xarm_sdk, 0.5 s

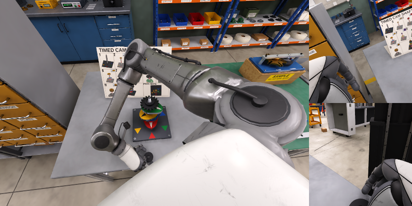R 239 -108 16, -8 -56 -83, -99 13 1, 32, tips 14 17 124, 16 84 125, 7 47 80, -11 43 71. L 460 334 368, -11 -20 -97, -89 46 0, 34, tips 14 -16 125, 16 -86 126, 7 -47 80, -11 -44 71. Base. Head -37 53. Camera 113 -43 616, 47 -37 -80, -61 -79 0
right.set_servo_cartesian([238.6, -107.9, 15.5, 179.5, -34.4, -97.0])
right.set_gripper_position(265)
right.move_thumb(14.0, 17.1, 124.3)
right.move_index(16.1, 84.3, 125.0)
right.move_middle(6.8, 47.0, 79.9)
right.move_ring(-10.9, 43.5, 71.4)
left.set_servo_cartesian([459.6, 334.1, 367.7, 179.8, -13.2, -117.4])
left.set_gripper_position(279)
left.move_thumb(13.8, -16.3, 124.8)
left.move_index(16.2, -85.7, 126.3)
left.move_middle(6.9, -47.3, 79.9)
left.move_ring(-10.6, -43.7, 71.4)
base.move(0.0, 0.0, 0.0)
head.move(-37.4, 53.1)

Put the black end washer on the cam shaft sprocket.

right.set_servo_cartesian([238.6, -108.3, 7.5, 179.6, -34.3, -97.0])
right.set_gripper_position(243)
right.move_thumb(14.5, 19.7, 122.0)
right.move_index(16.6, 80.8, 123.0)
right.move_middle(6.8, 47.0, 80.0)
right.move_ring(-10.9, 43.5, 71.5)
left.set_servo_cartesian([459.7, 334.9, 367.6, 179.8, -13.1, -117.4])
left.set_gripper_position(276)
left.move_thumb(13.3, -16.6, 125.0)
left.move_index(16.3, -85.8, 127.0)
left.move_middle(6.9, -47.3, 79.8)
left.move_ring(-10.6, -43.7, 71.5)
